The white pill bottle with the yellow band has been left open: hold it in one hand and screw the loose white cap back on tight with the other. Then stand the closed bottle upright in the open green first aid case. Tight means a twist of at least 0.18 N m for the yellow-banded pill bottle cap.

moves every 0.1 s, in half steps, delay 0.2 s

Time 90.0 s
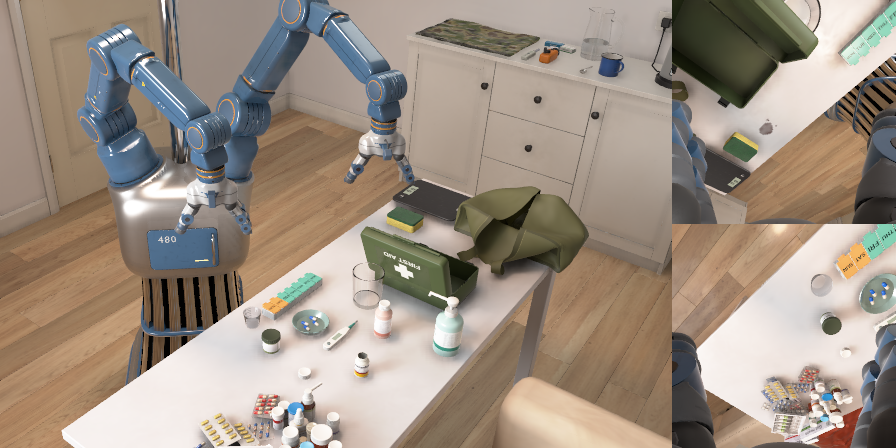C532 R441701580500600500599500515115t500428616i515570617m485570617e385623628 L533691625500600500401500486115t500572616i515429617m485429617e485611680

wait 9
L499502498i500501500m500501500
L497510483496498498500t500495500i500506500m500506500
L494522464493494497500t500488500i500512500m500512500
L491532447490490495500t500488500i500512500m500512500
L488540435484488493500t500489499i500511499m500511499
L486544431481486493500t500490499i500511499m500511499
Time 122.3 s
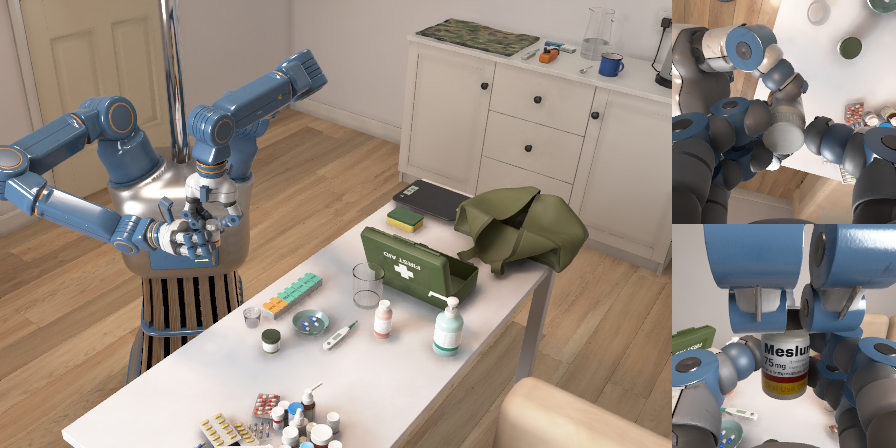C532 R440702570590474464463502407023t500477615i515523617m484523617e321686604 L442693570496600499597504476019t500525608i516484610m485481609e485636636

Lt500492496i499504496m500507497
Lt500495497i499502497m500505498
Lt500495497i499503497m501505498
Lt500494497i499504497m501506497
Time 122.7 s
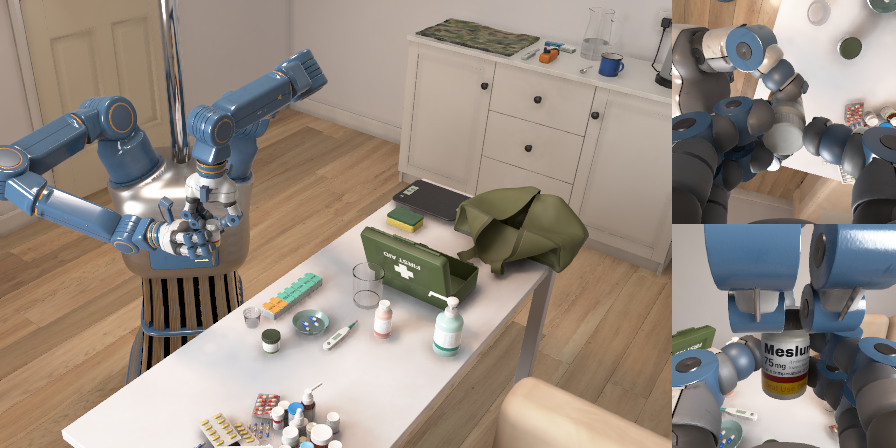C532 R440702570590474464463502407023t500477615i515523617m484523617e321686604 L442693570496600499597504476016t500523607i516485609m484482609e485636636

L500500500500510500500t500494496i499505496
L500500500500528500500t500493496i499506496m501507496
L500500500499550498500m502507496
L500498500501570497500
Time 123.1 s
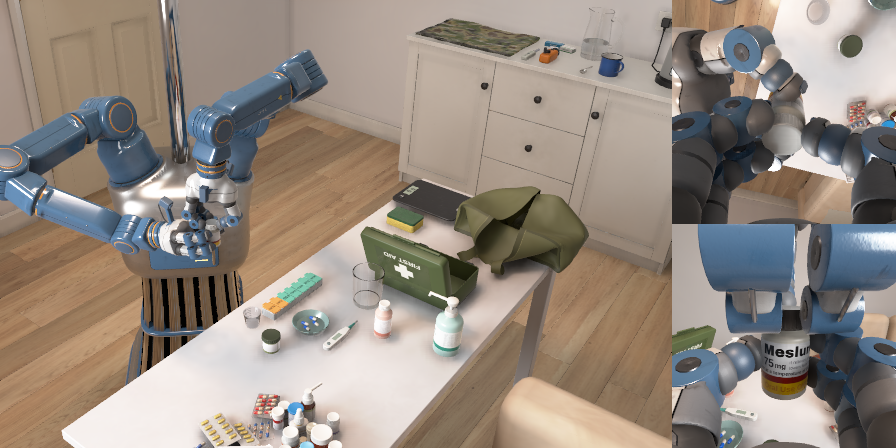C532 R440702570590474464463502407024t500477615i515523617m484523617e321686604 L442693570495600499594504466016t500522607i516485609m483482609e486636635

L500498500501580497500m503507496
L497498499501582497500t500493496i498506496e502524485
L497498499501584497500t500492496i498507496m504508496
L497500499501584497500t500492495i498507495m505508495
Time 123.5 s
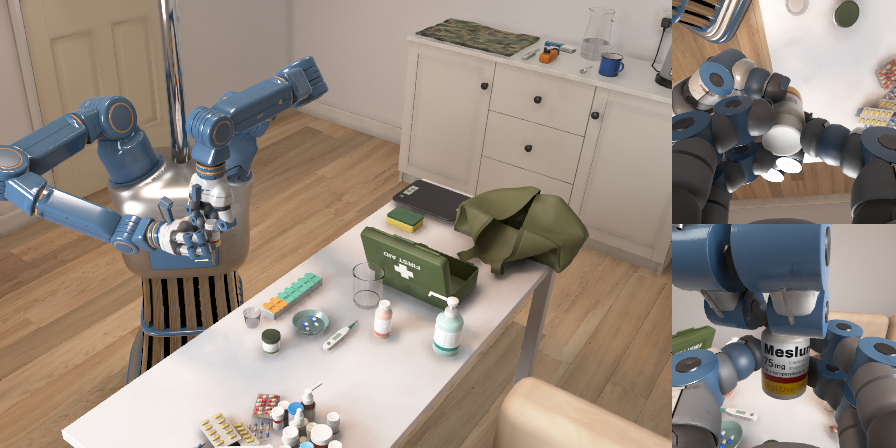C532 R440702570589474463463502407024t500477615i515523617m485523617e321686604 L442693569497600502562503421014t500521607i516485609m482483609e486640633

L498498501500574496500i497507495m507507495
L497498502501556497500t500492495i497508495m508507495
L494498501502534499500t500493496m510507496
L494498501500516500500
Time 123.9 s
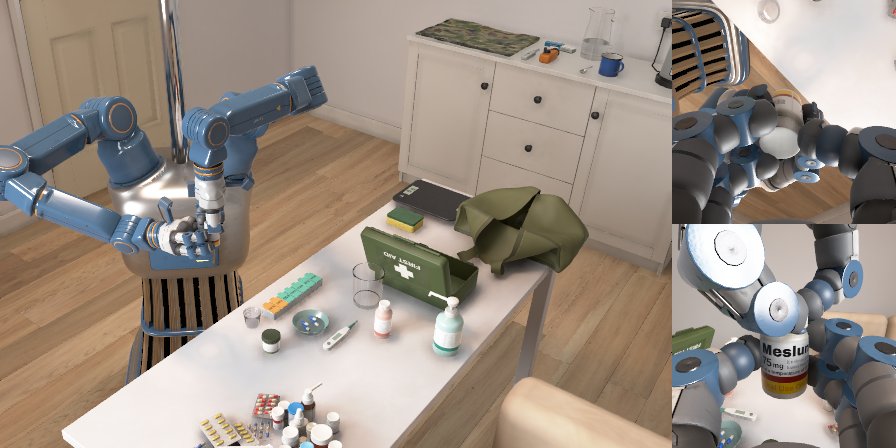C532 R440702570589474463462502407024t500476615i516522616m486523617e321686604 L442693569501600503514503401011t500520606i515487608m478485607e486643631

Lm513507496
hold
hold
Lt500493496i497506496m514507495
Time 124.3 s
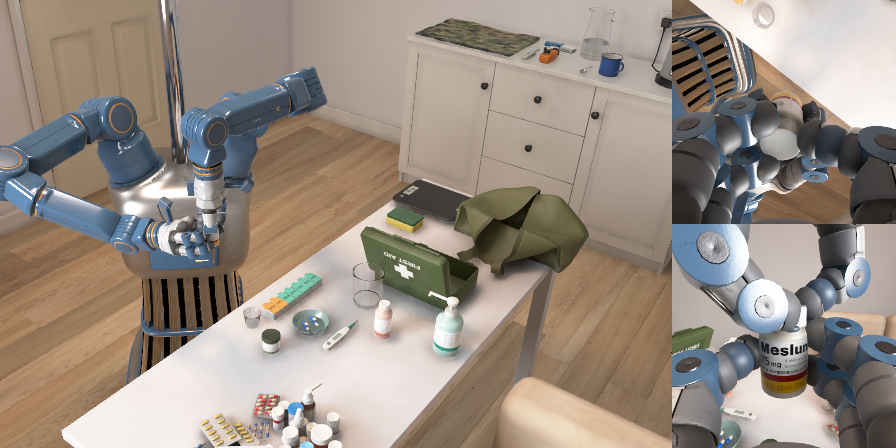C532 R439702570589474462462502408024t500476616i517522616m486523616e321686604 L442693569501600503508503400010t500520606i515488607m477486608e486643631

hold
Li496506496m515507495
hold
Lm516507494
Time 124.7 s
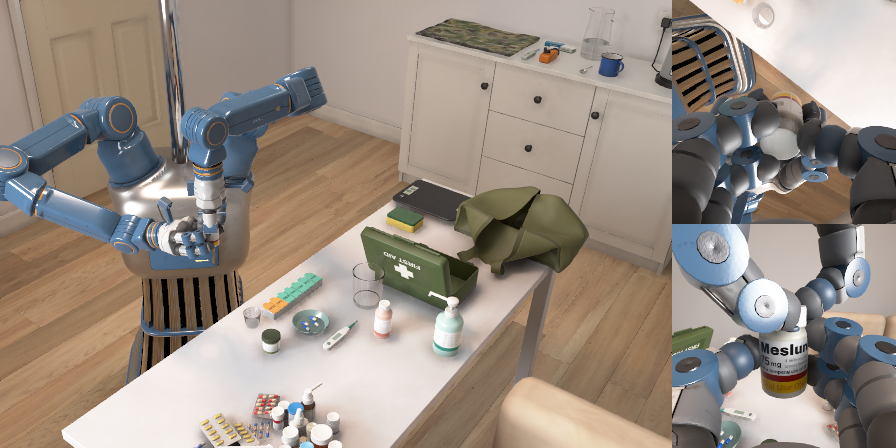C532 R439702570589474462462502408024t500476616i517522616m486523616e321686604 L442693569501600503508503400010t500520606i515488608m477486608e486643631

hold
hold
hold
Li495506496m517508494
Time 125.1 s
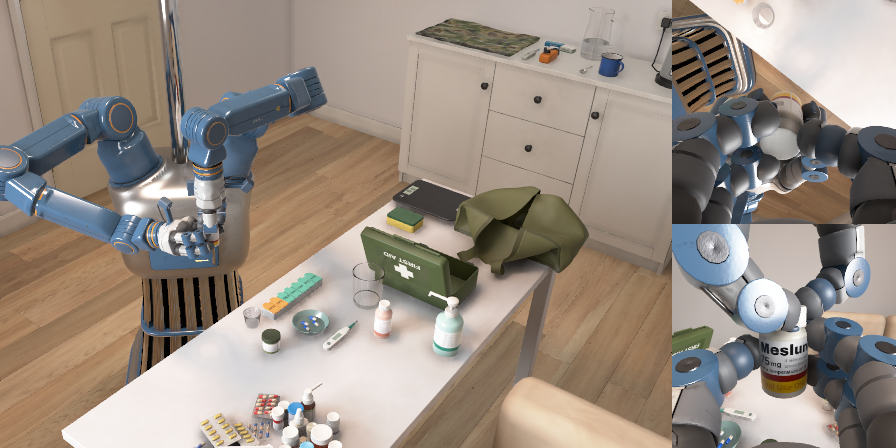C532 R439702570589474462462502408024t500476616i517522616m486523616e321686604 L442693569501600503508503400010t500520606i515488608m478486608e486643631

hold
hold
hold
hold
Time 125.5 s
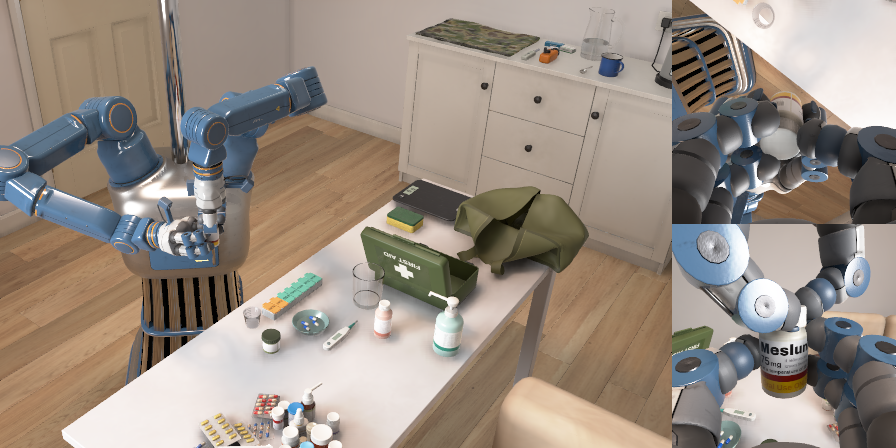C532 R439702570589474462462502408024t500476616i517522616m486523616e321686604 L442693569501600503508503400010t500520606i515488608m478486608e486643631

Lt499493496i494506495
hold
hold
hold
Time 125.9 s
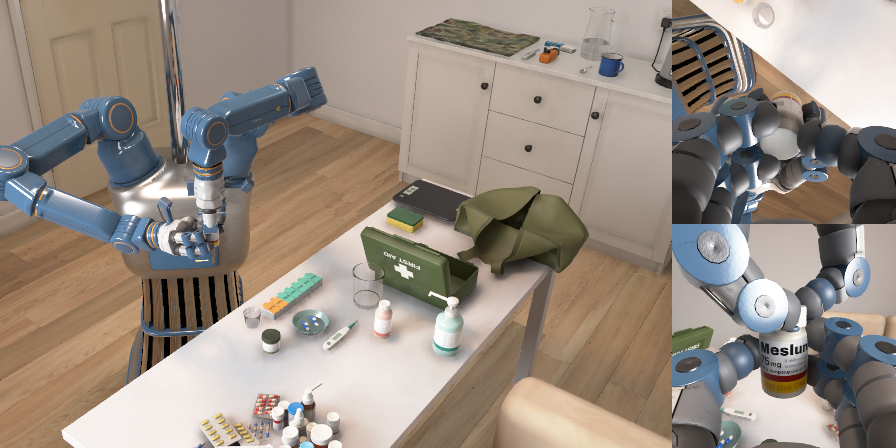C532 R439702570589474462462502408024t500476616i517522616m486523616e321686604 L442693569501600503508503400010t500520606i515488608m477486608e486643631

hold
Lt499493496i493506495
hold
hold
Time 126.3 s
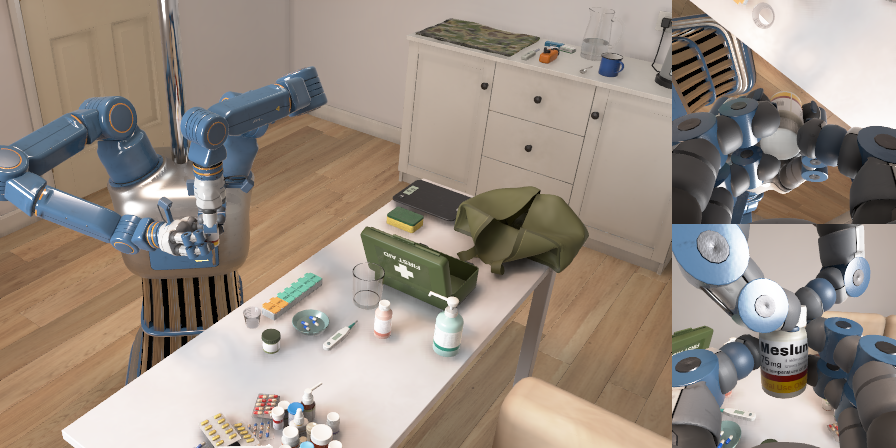C532 R439702570589474462462502408024t500476616i517522616m486523616e321686604 L442693569501600503508503400010t500520606i515488608m477486608e486643631

hold
hold
hold
hold
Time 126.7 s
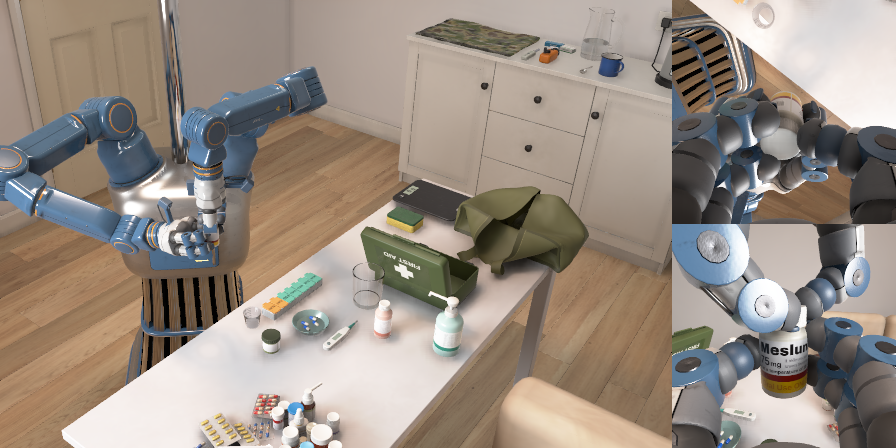C532 R439702570589474462462502408024t500476616i517522616m486523616e321686604 L442693569501600503508503400010t500520606i515488608m477486608e486643631

hold
hold
hold
Lt499493496i492506495
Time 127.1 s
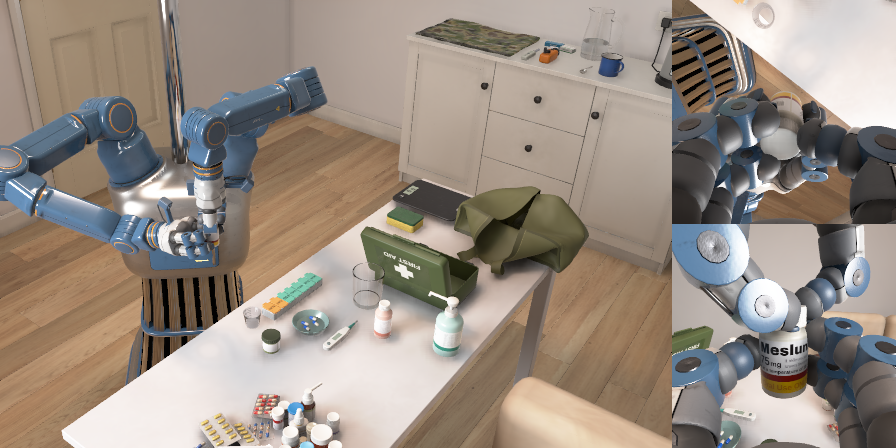C532 R439702570589474462462502408024t500476616i517522616m486523616e321686604 L442693569501600503508503400010t500520606i515488608m477486608e486643631

hold
hold
hold
hold
hold
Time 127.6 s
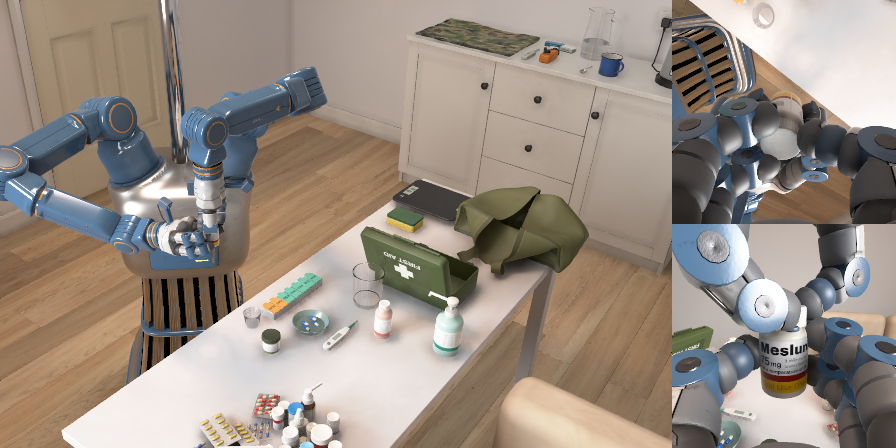C532 R439702570589474462462502408024t500476616i517522616m486523616e321686604 L442693569501600503508503400010t500520606i515488608m477486608e486643631

hold
hold
hold
hold
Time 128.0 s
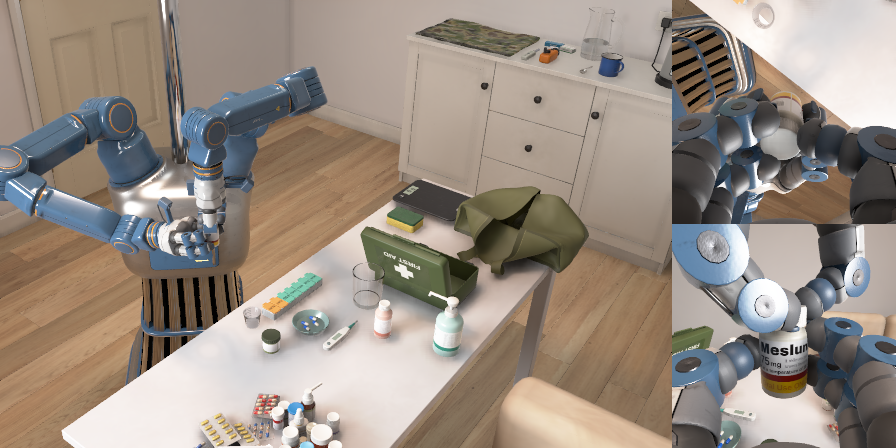C532 R439702570589474462462502408024t500476616i517522616m486523616e321686604 L442693569501600503508503400010t500520606i515488608m477486608e486643631

hold
hold
Rt500519489
Rt500515491i498489495m499488495
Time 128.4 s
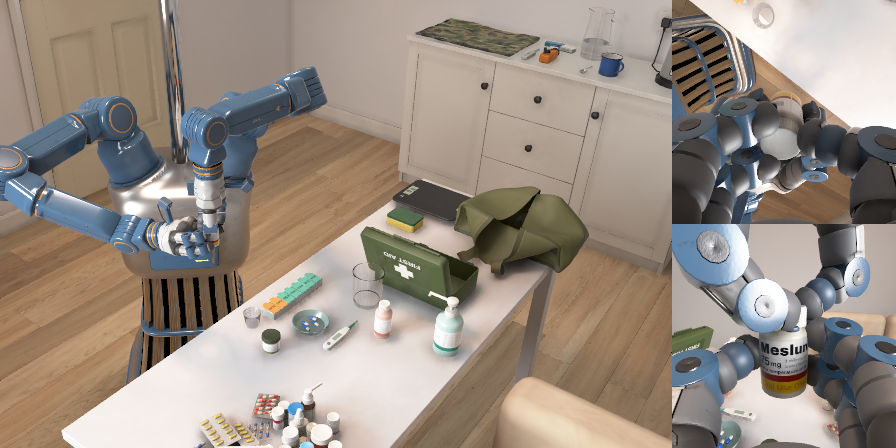C532 R439702570589474462462502408024t500476616i517522616m486523616e321686604 L442693569501600503508503400010t500520606i515488608m477486608e486643631

Rt500504497i498499499m499498499
Rt500493500i498508501m499507501
Rt500491500i498511501m499510501
Rt500490500i498512502m499511501
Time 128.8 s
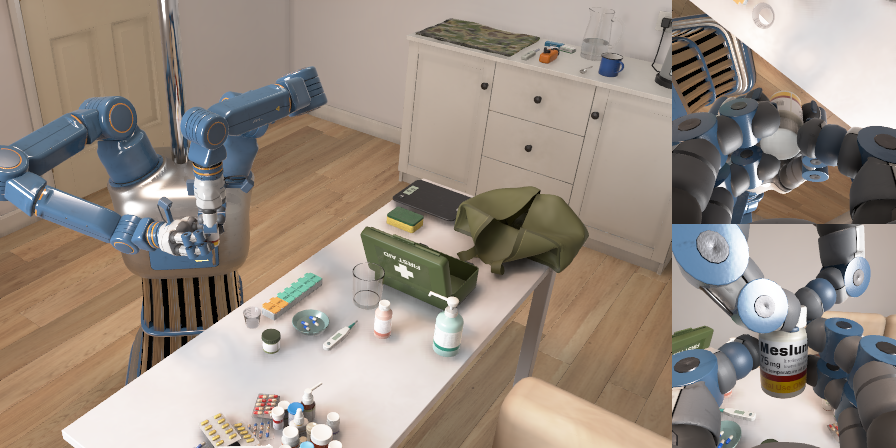C532 R439702570589474463462502408027t500474616i516523616m486524617e321686604 L442693569501600503508503400010t500520606i515489608m478486608e486643631

R503498501500498500500t500493500i499510501m499507500 Lt499492495
Rt500497500i500505501m500503500
Ri500501500
Rt500501500i500499500 Lt499492495i489503497
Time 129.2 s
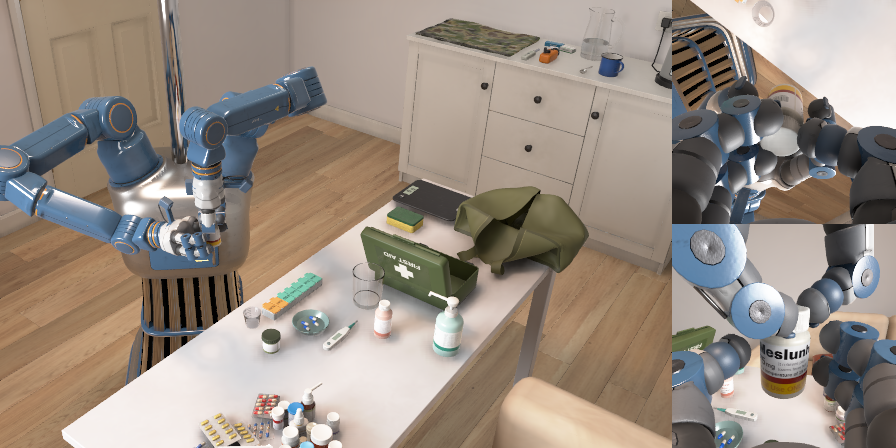C532 R440702570589474464463502407046t500465616i515534617m485533617e321686604 L441693569501600503507503400010t500520606i517490607m481484610e486643631

hold
hold
L504498500
L526494496t499493496i490501499m513509493
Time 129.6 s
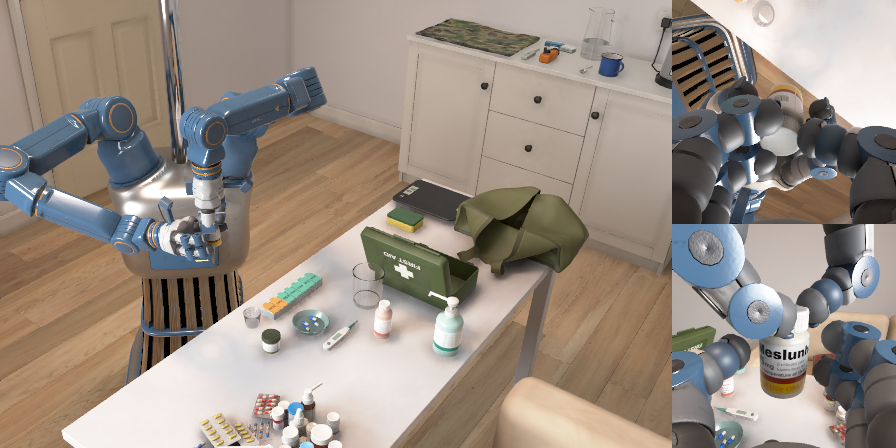C532 R440702570590474464463502407045t500466616i515534617m485533617e321686604 L441693569501600503507503400010t500520606i517490607m481484610e486643631

L552490496t499494497m512509494e522502512
L577490506500496500500t499495497i491500500m511508494e539500528
L595494521500490500500e549492545
L605498536502486499500i492500500e556486559
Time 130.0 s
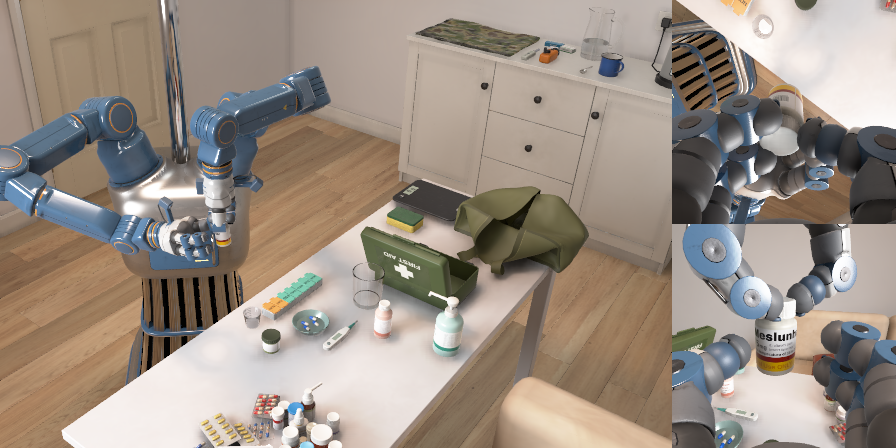C532 R440702570590474464463502407044t500466616i515533617m485533617e321686604 L452692569501600503508503400011t500520607i517490607m481483610e491643634

L609502547502482499500t499496498m510507495e557484568
L611506553502478499500e551484574
L608508556504478500500e544486574
L606508557504476500500e535486572
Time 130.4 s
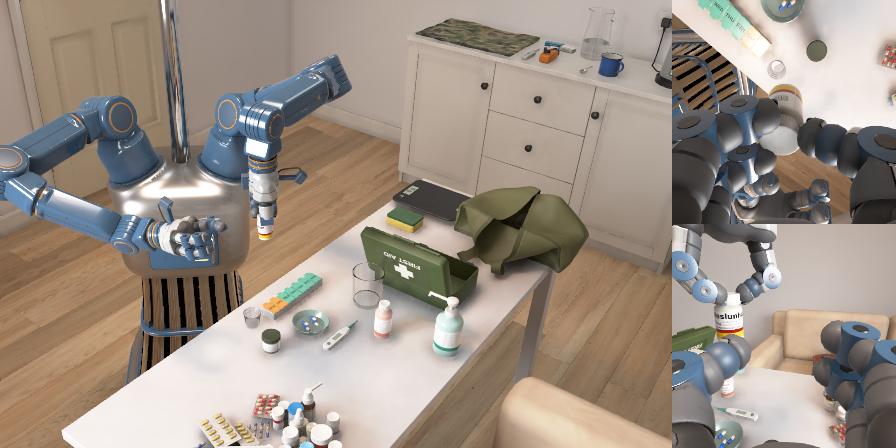C532 R440702570590474464463502407044t500466616i515533617m485533617e321686604 L475692579501600504521503402011t500520607i517489608m481483610e502640649

L606508557504476500500e530486571
L607508558504474500500e525490567
L609508557504474500500e522494562
L608508556503474501500e519496557
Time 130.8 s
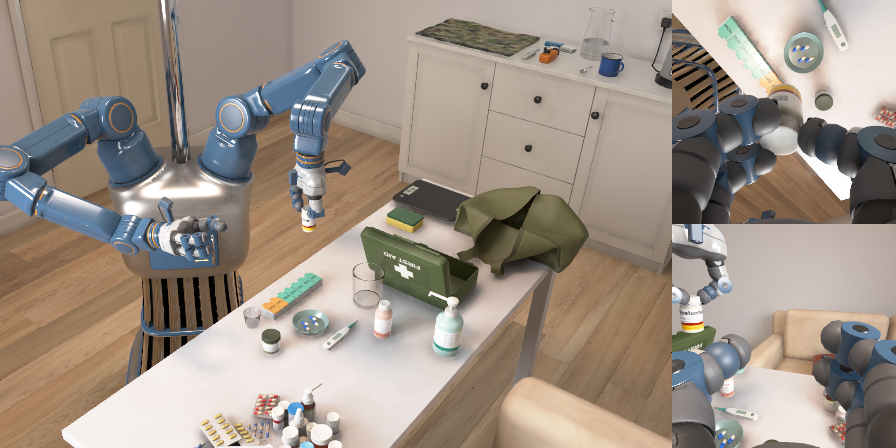C532 R440702570590474464463502407044t500466616i515533617m485533617e321686604 L498694591500600507539506408011t500520607i517489608m481483610e509637664

L606508557502472499500e515498550
L606508557503472498500
L606508557504474500500
L608508556503476501500
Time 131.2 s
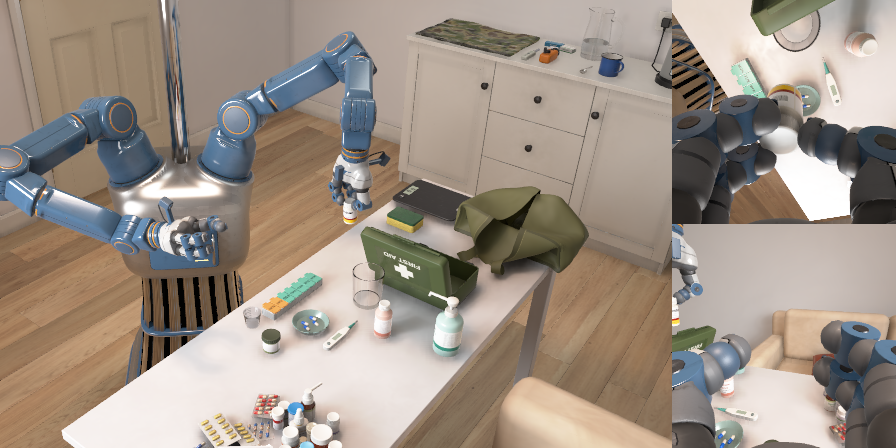C532 R440702570590474464463502407044t500466616i515533617m485533617e321686604 L522696604498600509557508418011t500520607i517489608m481483610e512637676

L609510557503476501500
L606516557503476501500
L602528554503478501500e526536515
L595546551503480501500e528546511
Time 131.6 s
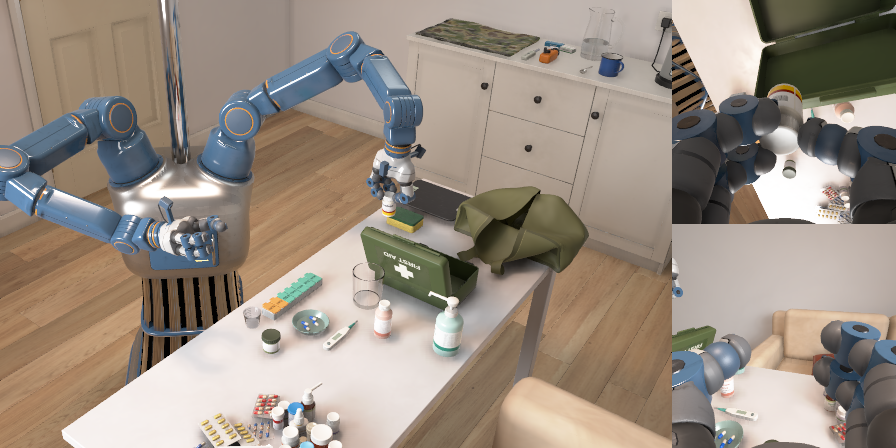C532 R440702570590474464463502407044t500466616i515533617m485533617e321686604 L545699617495599510571510430011t500520607i517489608m481483610e515640681

L585568546503482501500e526552505
L564588535502486499500e525556503
L546602525501492497500e525558503
L528602515
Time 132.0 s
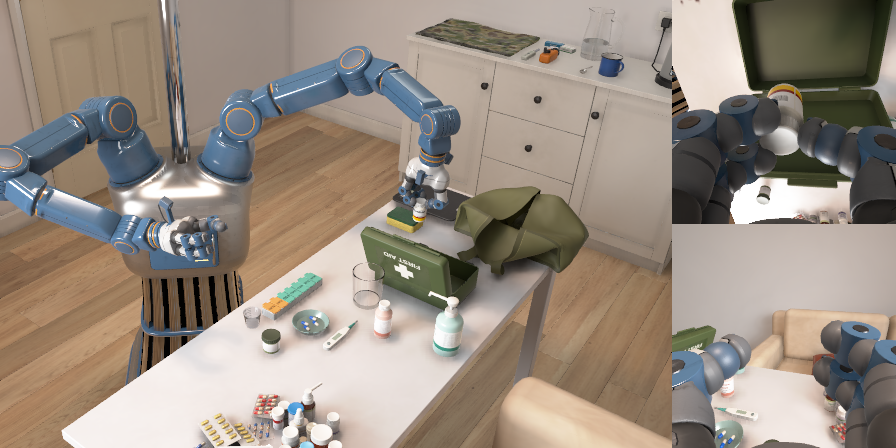C532 R440702570590474464463502407044t500466616i515533617m485533617e321686604 L563713627493599511580512441011t500520607i517489608m481483610e522651683

L513594506
L501578502500500500500
L497558499
L497530499
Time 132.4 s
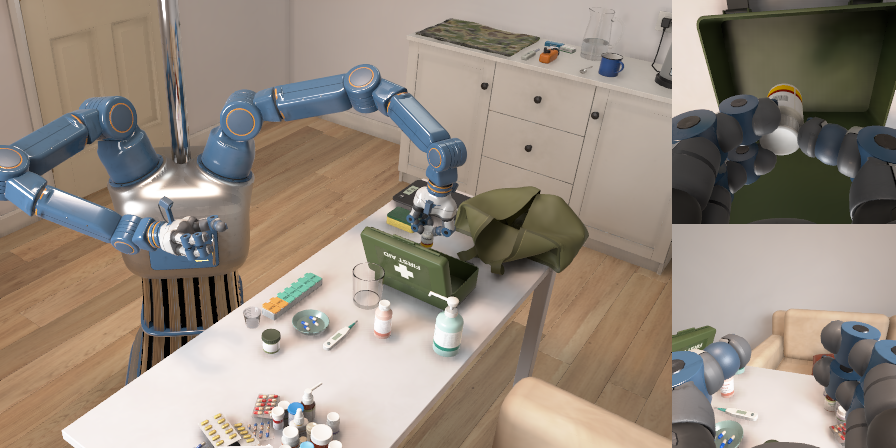C532 R440702570590474464463502407044t500466616i515533617m485533617e321686604 L567734629493599511580512442011t500520607i517489608m481483610e525662683

L500508500
hold
hold
L504522500494500501500i493500500m509507495
L508546502486500504500
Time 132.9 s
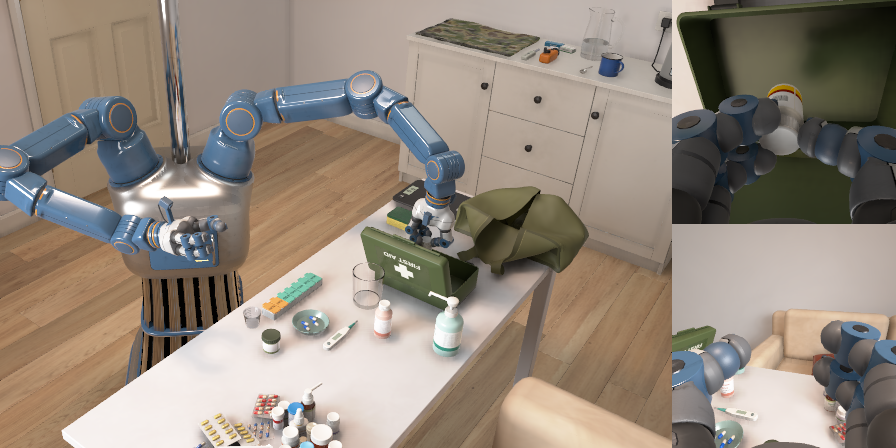C532 R440702570590474464463502407044t500466616i515533617m485533617e321686604 L567738629493599511581512442011t500520607i517489608m481483610e526664682

L511560503482500504500
L510558501482500504500e508544528
L504552500487500501500
L503544501493500500500
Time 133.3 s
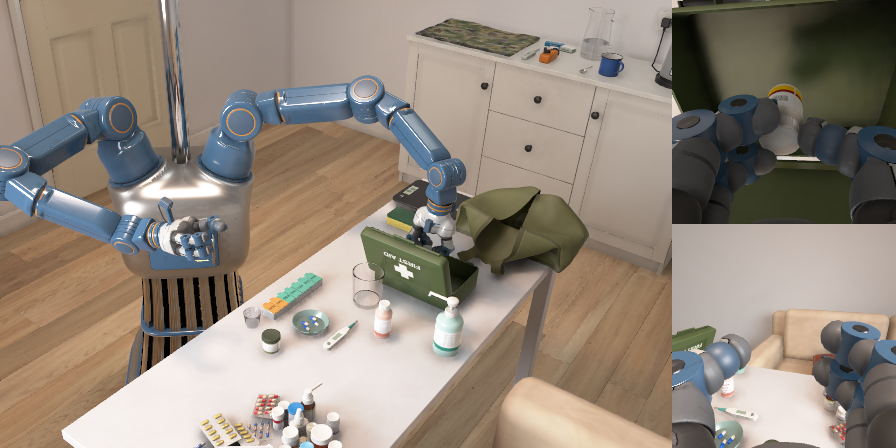C532 R440702570590474464463502407044t500466616i515533617m485533617e321686604 L569748629491600501580508441011t500520607i517489608m481483610e528672686

L500534500
L501524502
L501512502
L500502500
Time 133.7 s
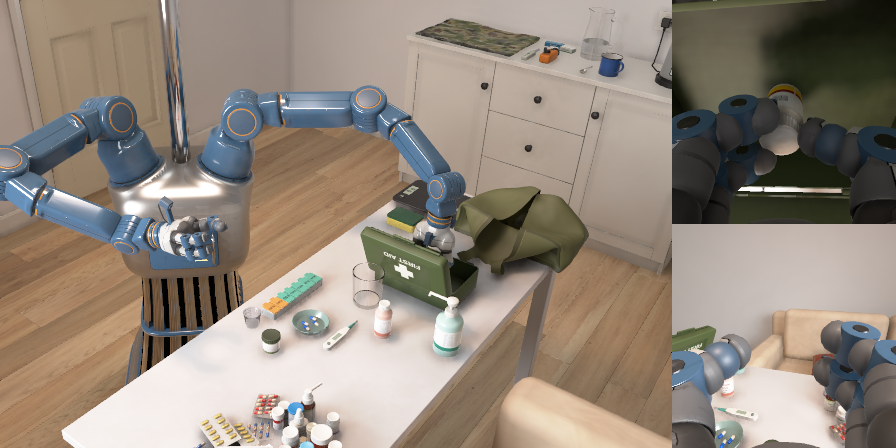C532 R440702570590474464463502407044t500466616i515533617m485533617e321686604 L569757629490599496580506440011t500520607i517489608m481483610e528677687

hold
hold
L500502500
L500504500
hold
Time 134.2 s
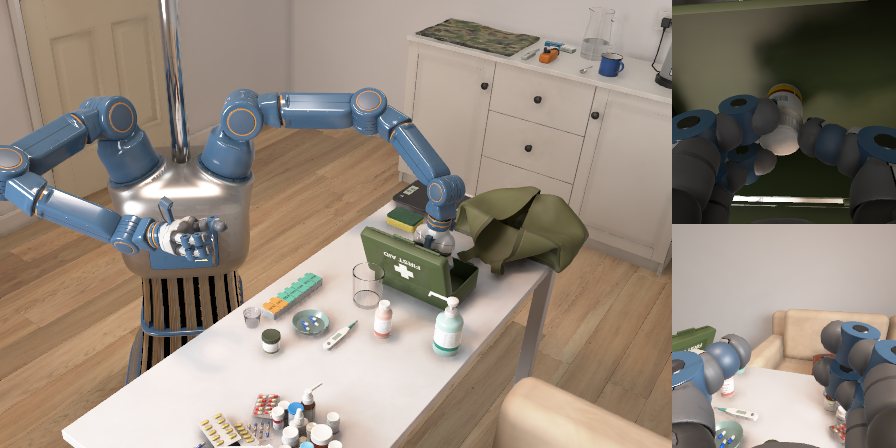C532 R440702570590474464463502407044t500466616i515533617m485533617e321686604 L569758629490599496580506440011t500520607i517489608m481483610e528677687

hold
Lt500498499i498500500m503504498
Lt500500501i500500501m500501500
Lt500501500i500499500m500499500
Lt500502500i499498500m501498500
Lt500503500i499497500m502497500
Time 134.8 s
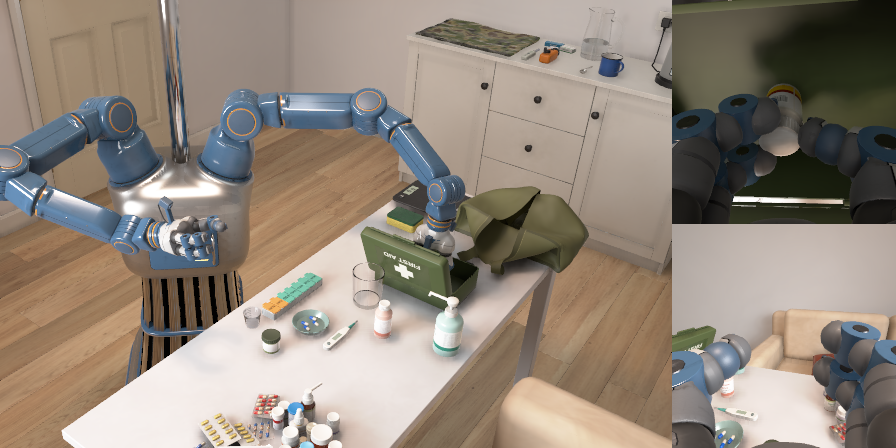C532 R440702570590474464463502407044t500466616i515533617m485533617e321686604 L570758629490599496580505440013t500521608i518489608m479482610e528677687

Lt500503500i499496501m502497500
Lt500510500i498485502m502489500
Lt500510500i497480502m503487499
Lt500507500i498484501m504489499
Lt500502501i499491501m503495500
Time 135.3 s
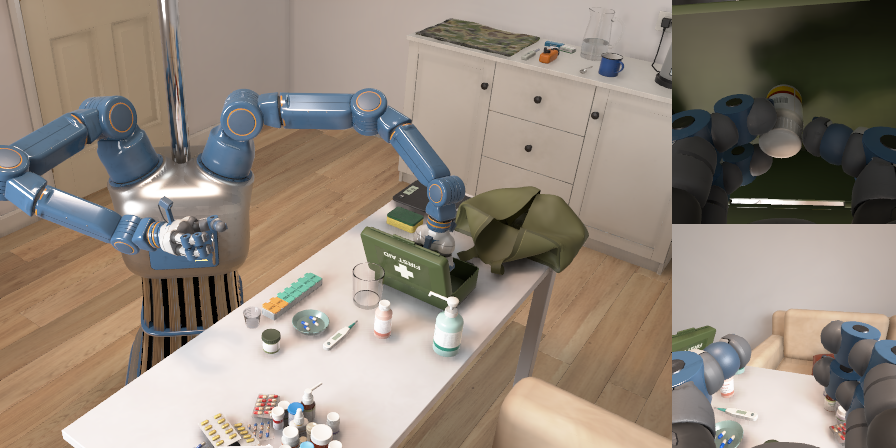C532 R440702570590474464463502407044t500466616i515533617m485533617e321686604 L569758629490599496580506440024t500526607i517482608m481477610e528677687

Li500498500m502499500
Lt500499500
L500488500
L500466500
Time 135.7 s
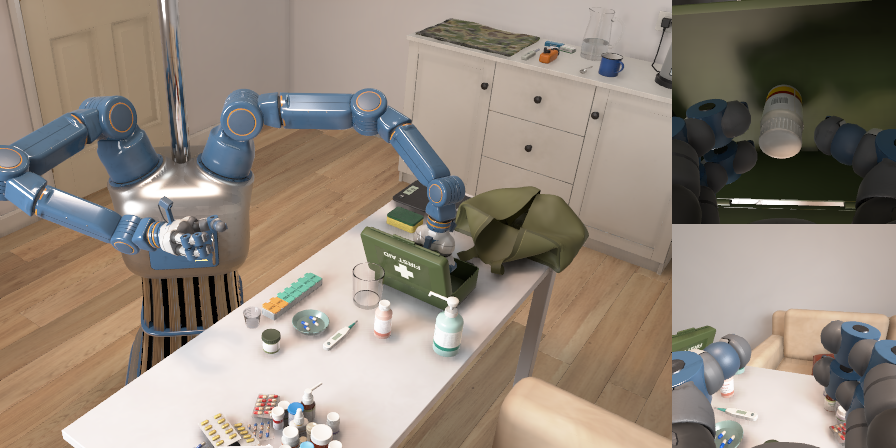C532 R440702570590474464463502407044t500466616i515533617m485533617e321686604 L569758629490599496580506440038t500531608i515471609m484470609e528677687

L498442501
L498426501
L501422502
L501422502e494464506
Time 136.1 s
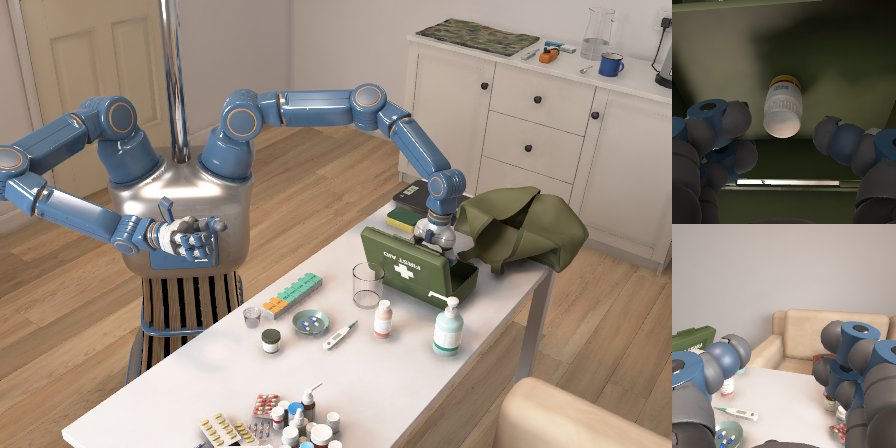C532 R440702570590474464463502407044t500466616i515533617m485533617e321686604 L569749629491599496580505440037t500530608i515471609m484470609e527670688

L500430500
L498444501
L500462500
L500484500
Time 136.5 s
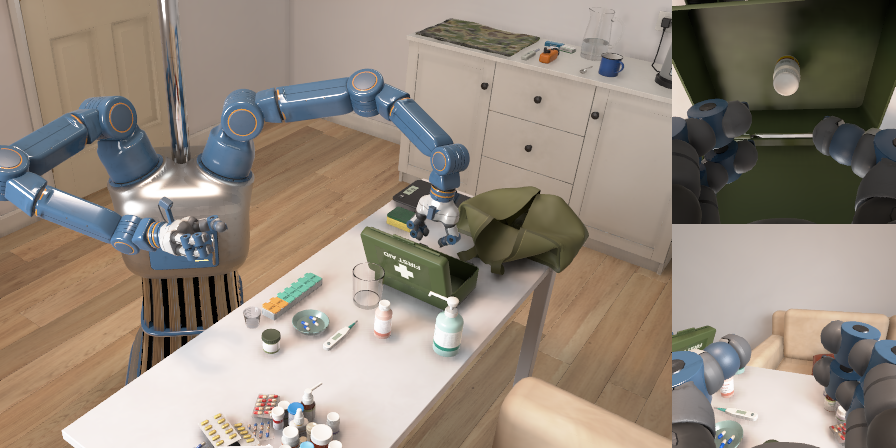C532 R440702570590474464463502407044t500466616i515533617m485533617e321686604 L569734629490599496580505440037t500530608i515471609m484470609e526662689

hold
L500500500
hold
hold
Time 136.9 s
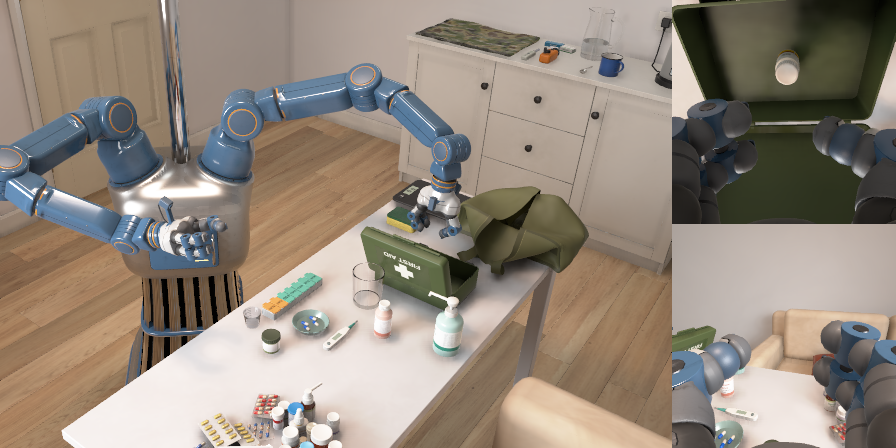C532 R440702570590474464463502407044t500466616i515533617m485533617e321686604 L569730629490599496580506440037t500530608i515471609m484470609e526661689

hold
hold
hold
hold
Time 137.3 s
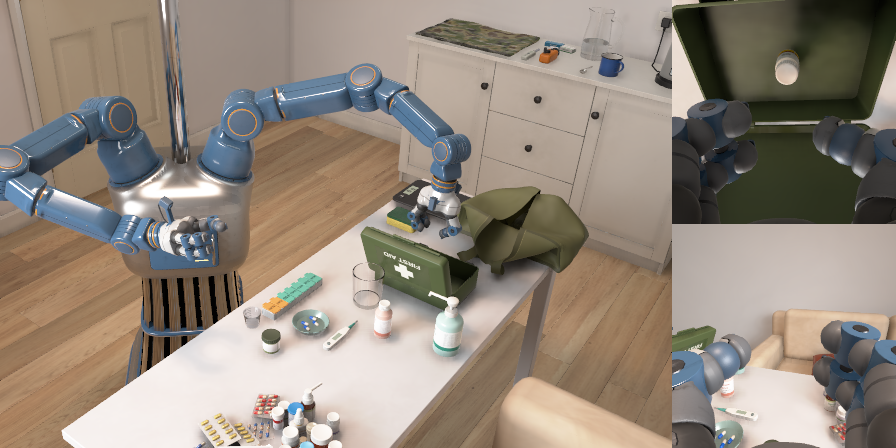C532 R440702570590474464463502407044t500466616i515533617m485533617e321686604 L569730629490599496580506440037t500530608i515471609m484470609e526661689

hold
hold
hold
hold
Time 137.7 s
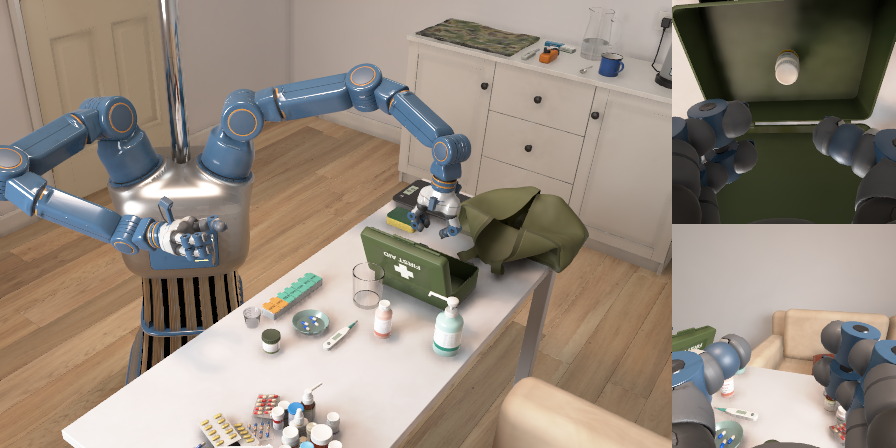C532 R440702570590474464463502407044t500466616i515533617m485533617e321686604 L569730629490599496580506440037t500530608i515471609m484470609e526661689

done
